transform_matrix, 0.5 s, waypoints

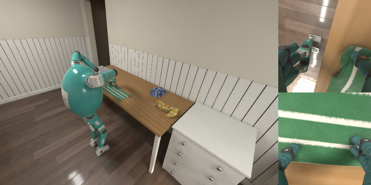R 441 169 817, 1 0 -100, -18 98 0, 101, tips 0 -59 146, 12 59 146, -12 59 146. L 263 364 830, -19 -4 -98, 97 18 -19, 102, tips 0 60 145, 12 -58 147, -12 -58 147. Base. Camera -386 -1138 1666, 62 59 -52, 71 -71 5
right matrix: -0.984 -0.178 0.007 0.441 -0.178 0.984 0.001 0.169 -0.007 0.000 -1.000 0.817; gripper: 0.101; thumb: 0.000 -0.059 0.146; index: 0.012 0.059 0.146; middle: -0.012 0.059 0.146
left matrix: -0.184 0.965 -0.185 0.263 0.983 0.179 -0.042 0.364 -0.008 -0.190 -0.982 0.830; gripper: 0.102; thumb: 0.000 0.060 0.145; index: 0.012 -0.058 0.147; middle: -0.012 -0.058 0.147
base: 0.000 0.000 0.000

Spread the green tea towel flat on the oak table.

right matrix: -0.984 -0.177 0.007 0.441 -0.177 0.984 -0.010 0.168 -0.005 -0.011 -1.000 0.814; thumb: 0.000 -0.060 0.145; index: 0.012 0.058 0.147; middle: -0.012 0.058 0.147
left matrix: -0.188 0.963 -0.195 0.262 0.982 0.183 -0.042 0.366 -0.005 -0.199 -0.980 0.829; gripper: 0.101; thumb: 0.000 0.059 0.145; index: 0.012 -0.059 0.147; middle: -0.012 -0.059 0.147
